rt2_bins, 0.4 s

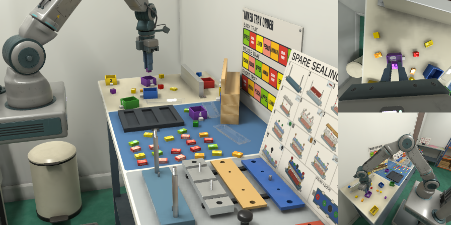R 513 305 77, 1 0 -100, 30 -95 0, 17. Base. Camera 206 -1472 558, 20 91 -36, 97 -22 -3

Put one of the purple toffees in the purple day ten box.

0 126 128 97 128 128 128 226 128 128 128
